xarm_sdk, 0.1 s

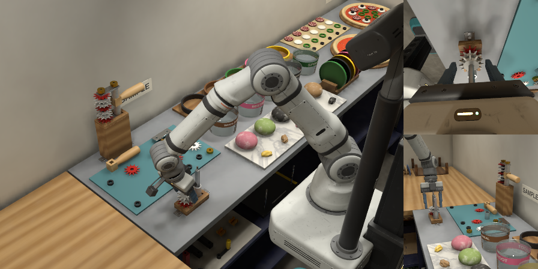R 400 316 67, 0 -36 -93, 100 2 -1, 65. Base. Camera -379 1094 1190, 53 -58 -63, -74 -68 0
arm.set_servo_cartesian([399.9, 316.0, 66.7, -179.7, 21.1, 91.1])
arm.set_gripper_position(505)
base.move(0.0, 0.0, 0.0)

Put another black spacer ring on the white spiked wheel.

arm.set_servo_cartesian([400.0, 316.0, 79.5, -179.7, 20.9, 91.1])
base.move(0.1, 0.0, 0.0)
